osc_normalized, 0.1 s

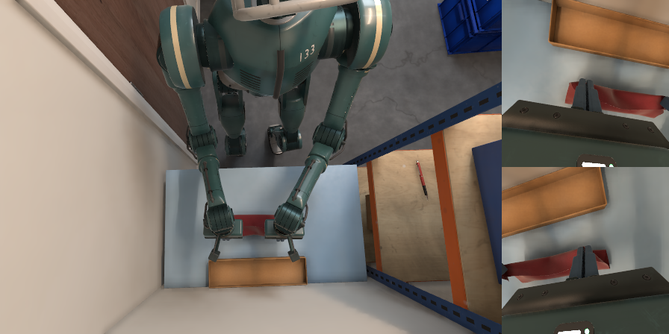R 518 -189 87, 30 -4 -95, -12 -99 0, 2. L 542 -16 90, 32 -5 -95, -13 -99 0, 2. Base. Camera 452 -107 1032, -16 3 -99, 12 99 1

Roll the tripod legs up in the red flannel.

[0.031, 0.003, -0.046, 0.007, 0.064, -0.001, 0.91, 0.028, -0.004, -0.045, 0.000, 0.055, 0.000, 0.91, 0.000, 0.000, 0.000]
